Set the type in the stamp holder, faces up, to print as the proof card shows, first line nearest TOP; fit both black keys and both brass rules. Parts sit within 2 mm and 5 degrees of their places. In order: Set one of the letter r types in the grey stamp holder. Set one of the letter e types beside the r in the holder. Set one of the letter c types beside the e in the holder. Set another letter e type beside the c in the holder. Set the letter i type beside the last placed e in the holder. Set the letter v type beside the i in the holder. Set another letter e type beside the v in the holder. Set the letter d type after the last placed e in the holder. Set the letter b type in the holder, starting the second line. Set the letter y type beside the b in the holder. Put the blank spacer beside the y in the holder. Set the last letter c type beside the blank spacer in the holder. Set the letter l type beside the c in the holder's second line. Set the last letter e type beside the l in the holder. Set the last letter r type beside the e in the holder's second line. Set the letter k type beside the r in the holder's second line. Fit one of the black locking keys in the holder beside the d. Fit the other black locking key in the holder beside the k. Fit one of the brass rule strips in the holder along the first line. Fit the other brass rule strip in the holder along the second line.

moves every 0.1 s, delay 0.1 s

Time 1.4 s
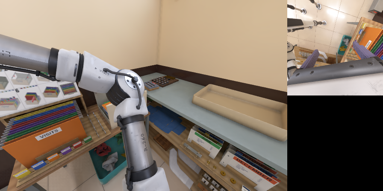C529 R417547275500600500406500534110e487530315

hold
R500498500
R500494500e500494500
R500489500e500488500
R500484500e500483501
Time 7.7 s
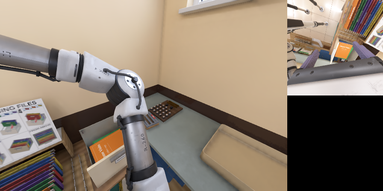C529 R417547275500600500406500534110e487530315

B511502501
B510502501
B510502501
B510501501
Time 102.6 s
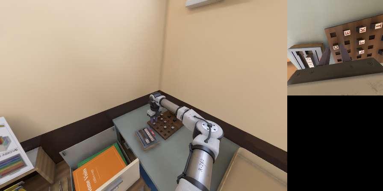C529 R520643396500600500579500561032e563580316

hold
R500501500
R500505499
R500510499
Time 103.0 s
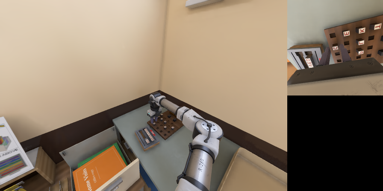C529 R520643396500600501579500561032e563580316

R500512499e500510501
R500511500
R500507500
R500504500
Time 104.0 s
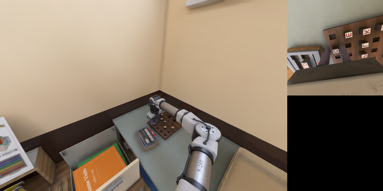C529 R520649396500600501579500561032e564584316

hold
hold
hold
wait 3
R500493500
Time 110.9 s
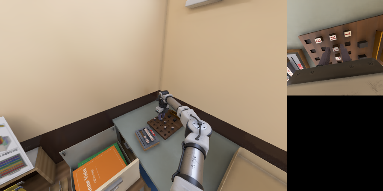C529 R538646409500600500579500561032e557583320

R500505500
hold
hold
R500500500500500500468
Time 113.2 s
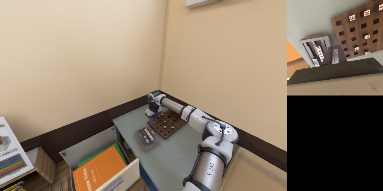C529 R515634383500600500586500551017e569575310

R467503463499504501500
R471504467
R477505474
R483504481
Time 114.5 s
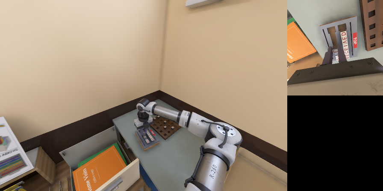C529 R499638364500600499588500547017e571576308

R500505500
R500506500
R500506500
R500506500
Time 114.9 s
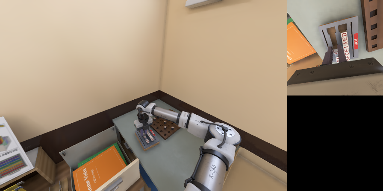C529 R499641364500600499588500547017e571577308

R500506500
R501505499
R501505497
R501504498
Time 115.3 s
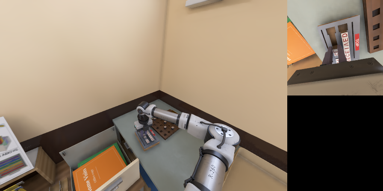C529 R500643363500600499588500547017e572578308

R500504499500500500510
R500503499500500500507
R500502499
hold
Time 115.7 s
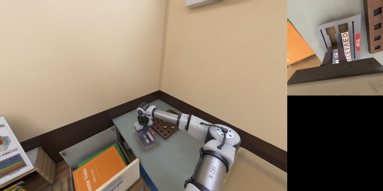C529 R500644363500600500588500547017e572578308

hold
hold
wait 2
R500493500
R501486501
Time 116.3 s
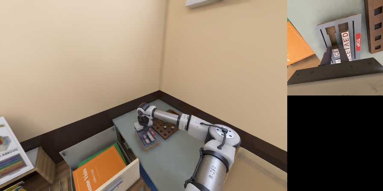C529 R500644363500600500588500547024e572578308

R504481508
R509480518500500500508
R516488531500498500500
R521498543500496500500
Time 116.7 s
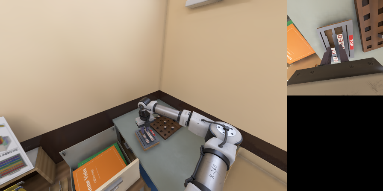C529 R503637370500600500588500548024e570575309

R524503548500494500500
R524504549500492500500
R524505548501492499500
R524506548501493499500
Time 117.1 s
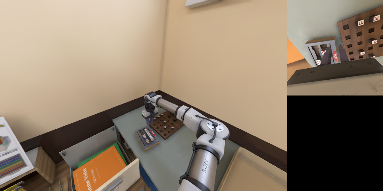C529 R512638388499600499583501555026e566576314

R523507545501495499500
R520508540501497500500
R515509531501498500500
R511510522
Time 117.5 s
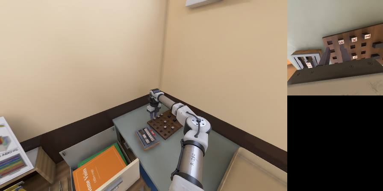C529 R521641407499600500579501561032e553580323

R506506512
hold
R500500500
hold
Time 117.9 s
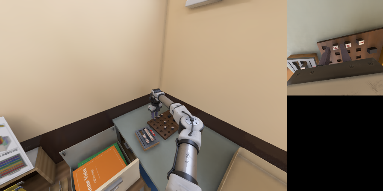C529 R523643411500600500579500561032e551581324

R500502500
R500506500
R500510500
R500511500
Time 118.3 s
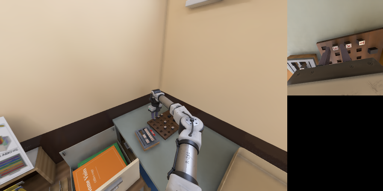C529 R523644410500600500579500561032e551582324

R500510500
R500507500
R500504500
R500502500
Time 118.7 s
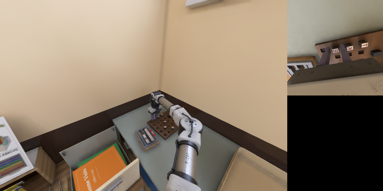C529 R523648410500600500579500561032e551584324

hold
R500500500500500500468
hold
hold
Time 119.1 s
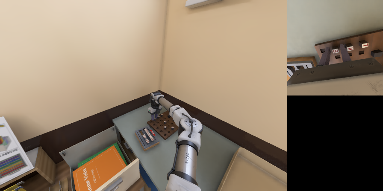C529 R523648410500600500579500561024e551584324

hold
hold
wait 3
R500493500
R499485500
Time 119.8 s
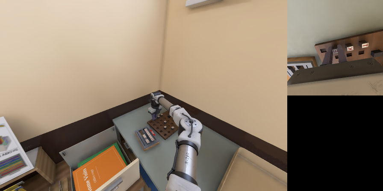C529 R523648410500600500579500561017e551583324

R498475497
R495470492
R487474478500502500500
R479482464499504500500
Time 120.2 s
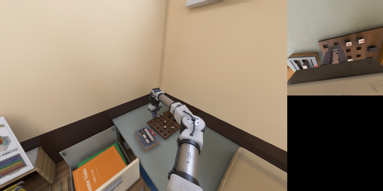C529 R521638408500600501579499561017e555577322

R475491456499506500500e526496481
R473498453499508501500e523499483
R472502452499508501500e520499484
R472502453499507501500
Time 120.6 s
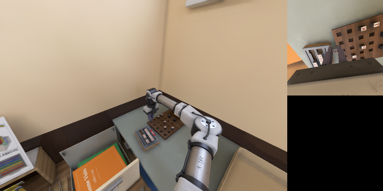C529 R512634392500600501584500554017e563576316

R473503456499505501500
R476504460499503501500
R481505468499502500500
R486505477
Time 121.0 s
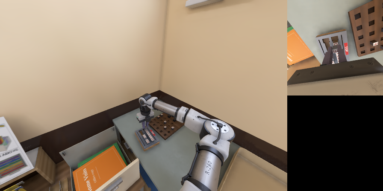C529 R501635373500600500588500548017e568575311

R493503488
R498501496
hold
hold
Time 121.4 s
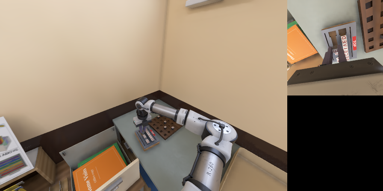C529 R498637367500600499588500547017e569575310

R499502500
R499504500
R500505500
R500506500
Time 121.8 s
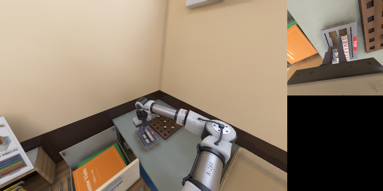C529 R498638367500600499588500547017e569575311

R500506500
R500506500
R500506500
R500506500
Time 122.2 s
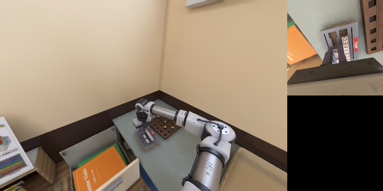C529 R498641367500600499588500547017e569577311

R500505500
R501505499
R501506498
R501506498
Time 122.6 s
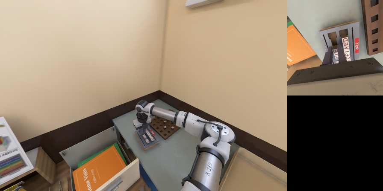C529 R498643366500600499588500547017e569578311

R501504498
R500504499500500500510
R500503499500500500507
hold
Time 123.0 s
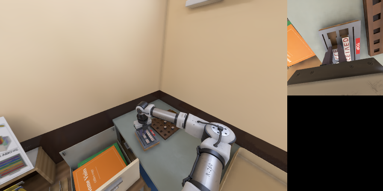C529 R498644366500600500588500547017e570579310

hold
hold
hold
R500494500
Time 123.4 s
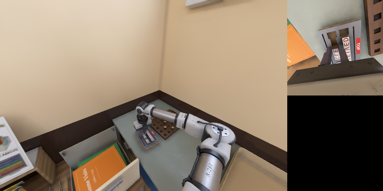C529 R498645366500600500588500547024e570579310

R501487501
R508481503
R517480505500500500508
R531487509500499500500
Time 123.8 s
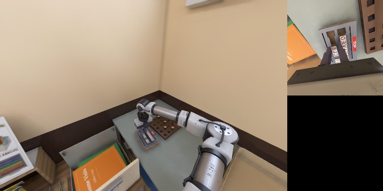C529 R501638367500600500588500547024e571575309

R543496514500497500500
R549502516500496500500
R550504516500495500500
R549504516500494500500
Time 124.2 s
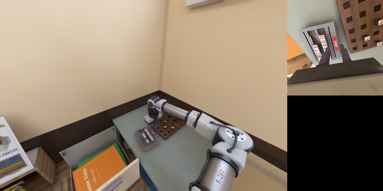C529 R521637373499600500585501552032e577576302

R549504516501493499500
R549504516501494499500e508507490
R549504515500495499500
R545506514500496500500
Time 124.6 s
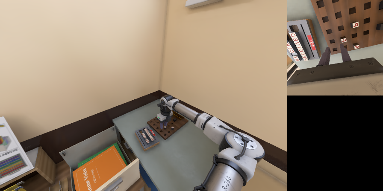C529 R541639380500600500580500559032e580578298

R539508512
R530509510
R521508507
R511505504
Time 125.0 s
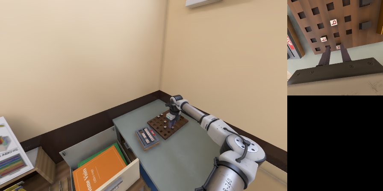C529 R555642385499600500579500561032e581580297

hold
hold
R499500500
hold
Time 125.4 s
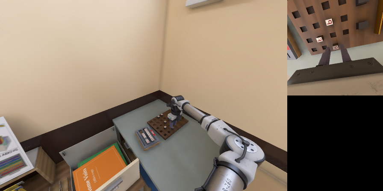C529 R556643385500600500579500561032e581580297

hold
R500505501
R500510501
R500512501
R500511500
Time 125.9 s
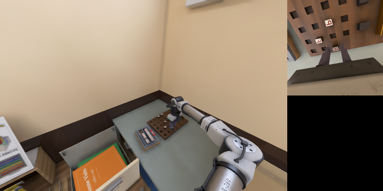C529 R556646385500600501579500561032e581581298

R500508500
R500504500
R500501500
R500500500500500500468
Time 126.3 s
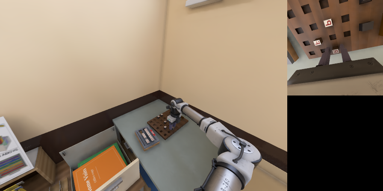C529 R556648385500600500579500561032e580583298

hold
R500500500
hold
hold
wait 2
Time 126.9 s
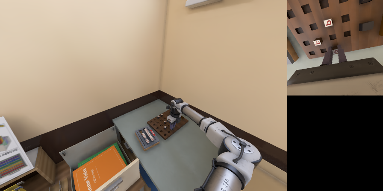C529 R556648385500600500579500561017e580583298

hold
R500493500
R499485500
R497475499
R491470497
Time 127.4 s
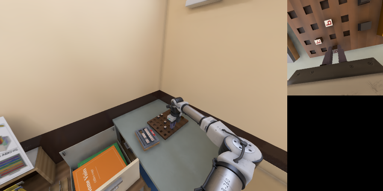C529 R555644385500600501579500561017e581580298

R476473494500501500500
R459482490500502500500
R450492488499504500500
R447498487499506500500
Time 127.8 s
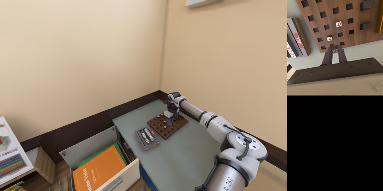C529 R546635383500600501580500560018e580576298

R447501487499506501500
R447501487500506501500
R447501487500506501500
R447501487500505500500
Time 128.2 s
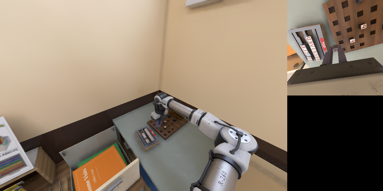C529 R521635376500600500586500551017e575574304

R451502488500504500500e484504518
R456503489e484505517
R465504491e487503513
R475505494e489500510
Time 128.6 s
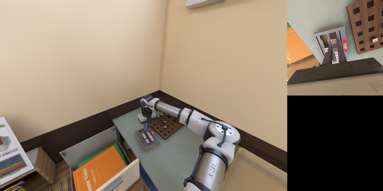C529 R501636371500600500588500547017e568575311

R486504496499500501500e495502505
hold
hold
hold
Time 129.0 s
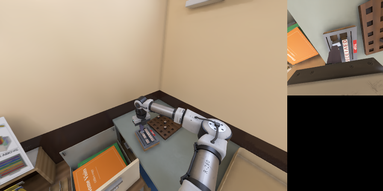C529 R496637370500600499588501547000e567576313

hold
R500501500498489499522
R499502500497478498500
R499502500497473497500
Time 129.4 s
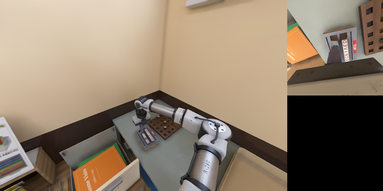C529 R496637370501600498583501556000e565576314

R500502500497473497500
R501501500497473496500
R501501500497473496500
R500501501498474496500
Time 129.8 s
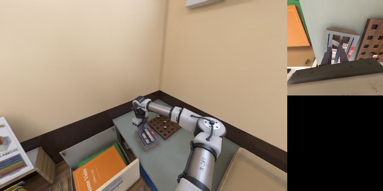C529 R496638370506600495558500581022e563575315

R500501501498474496500
R501501501499473496500
R501501501499473496500
R500501502500473495500
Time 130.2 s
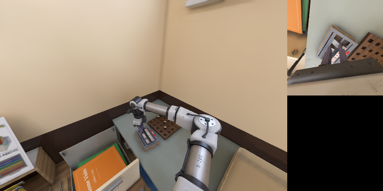C529 R496639370513599496523500597022e561574317

R500501502500473495500
R500501502500473496500
R500501502501474496500
R499502503502474496500
